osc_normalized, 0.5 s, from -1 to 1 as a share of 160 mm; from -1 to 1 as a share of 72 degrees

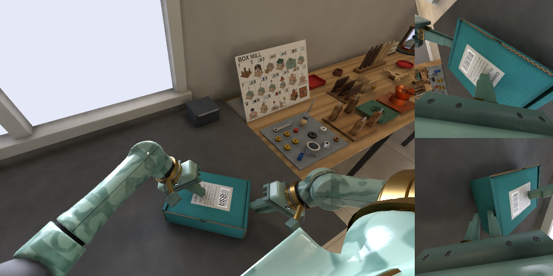R 265 -302 62, 44 43 -79, 55 56 62, 17. L 383 -185 90, -28 -50 -82, 41 71 -57, 0. Base. Head -32 46. Camera 122 -42 629, 58 -37 -72, -54 -84 0

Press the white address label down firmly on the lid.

[0.001, 0.001, -0.002, 0.000, 0.000, 0.000, 0.67, -0.225, -0.219, 0.004, -0.047, 0.031, 0.001, 1.00, 0.000, 0.000, 0.000, 0.000, 0.000]
